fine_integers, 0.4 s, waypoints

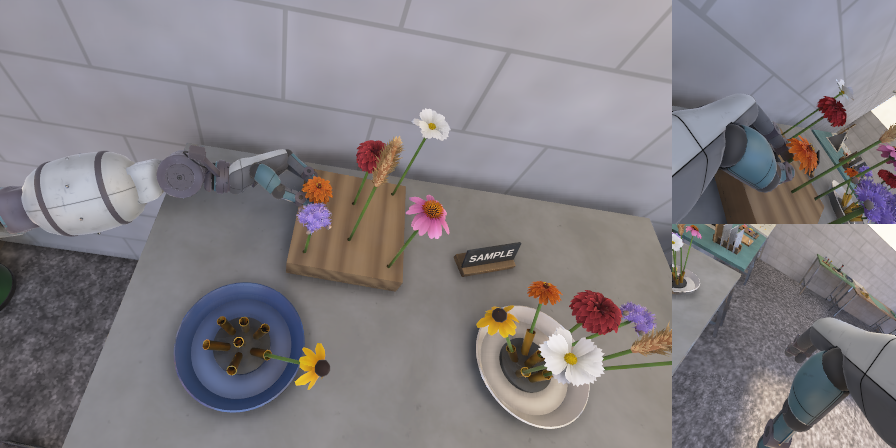R 690 68 1270, 0 0 -100, 100 0 0, 119, tips 21 -14 152, 30 130 154, 6 130 155. L 647 798 956, 96 -25 -14, -24 -97 3, 2, tips 21 -46 153, 30 -68 155, 6 -70 154. Base. Camera 744 377 1567, -5 53 -85, 94 31 14
69028,6822,127004,-22218,-22205,5,11900,2128,-1355,15192,2996,12955,15362,573,13024,15452,64735,79785,95596,22284,-2495,19306,210,2147,-4625,15310,2955,-6799,15486,569,-6950,15450,0,0,0

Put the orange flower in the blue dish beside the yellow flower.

69028,6815,127021,-22218,-22206,2,11900,2124,-1353,15192,2996,12954,15362,572,13022,15453,64884,79719,101001,22274,-2491,19308,0,2240,-5292,15121,2918,-6385,15359,571,-6699,15358,-5,19,-1
